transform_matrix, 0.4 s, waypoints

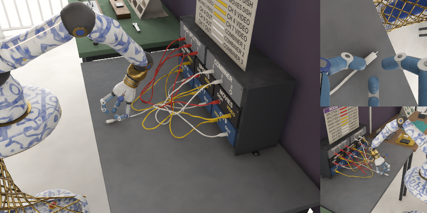R 413 11 856, -55 -3 -83, -46 84 28, 28, tips 0 -22 133, 19 11 133, -19 11 132. Base. Camera 315 -970 1628, 23 76 -60, 96 -30 -1
matrix: -0.690 -0.464 -0.555 0.413 -0.541 0.840 -0.030 0.011 0.480 0.279 -0.832 0.856; gripper: 0.028; thumb: 0.000 -0.022 0.133; index: 0.019 0.011 0.133; middle: -0.019 0.011 0.132
base: 0.000 0.000 0.000

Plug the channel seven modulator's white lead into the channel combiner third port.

matrix: -0.706 -0.440 -0.555 0.402 -0.521 0.854 -0.014 0.008 0.480 0.279 -0.832 0.826; middle: -0.020 0.011 0.133
